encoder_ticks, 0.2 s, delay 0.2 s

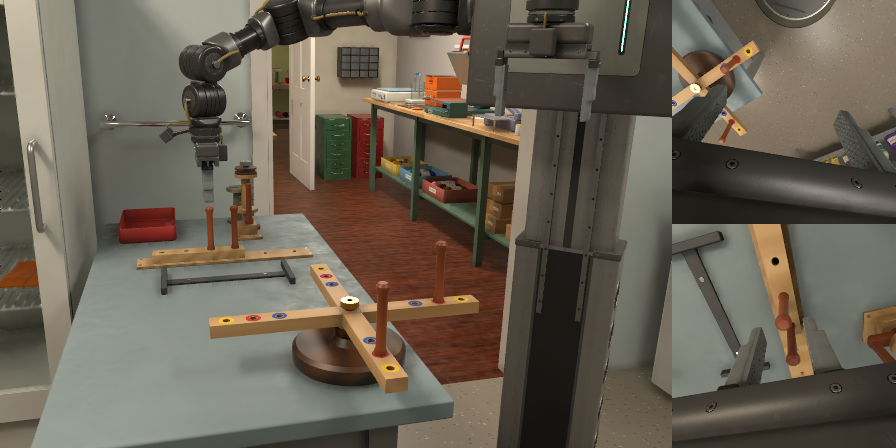R joints 95 101 -121 84 -64 2 -61, 219 -729 977, 0 0 -100, -71 -70 0, 39. L joints 128 -3 -102 128 -56 21 -137, 317 0 1215, 0 0 -100, 0 100 0, 110. Torso joints 896. Base. Camera 1265 197 1300, -84 -48 -27, -50 87 1
3131,3195,675,3006,1316,2065,1359,39,3501,2015,888,3502,1416,2291,493,110,896,0,0,2048

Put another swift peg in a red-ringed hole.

3116,3175,623,2995,1381,2081,1374,39,3501,2015,888,3501,1416,2291,492,110,896,0,0,2048
